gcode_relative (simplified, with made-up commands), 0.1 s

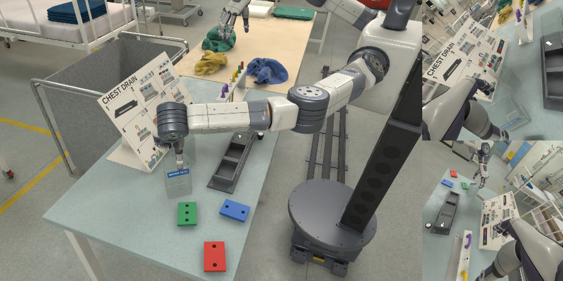R 539 210 351, 0 0 -100, 16 99 0, 96, tips 15 -12 123, 21 106 124, 4 106 125, -13 107 122, -28 104 102. L 418 721 160, 0 -1 -100, -81 58 0, 85, tips 15 3 125, 24 -96 125, 6 -97 126, -10 -40 66, -21 -39 59. Camera -31 1167 724, 45 -63 -63, -81 -59 0

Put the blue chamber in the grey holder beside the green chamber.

T2 G91 G1 X0.2 Y-0.2 Z-4.0 A0.0 B0.0 C0.0 S79.4
T2 M100 (thumb) -0.1 -4.1 0.0
T2 M100 (index) 0.1 5.5 0.2
T2 M100 (middle) 0.1 4.8 0.5
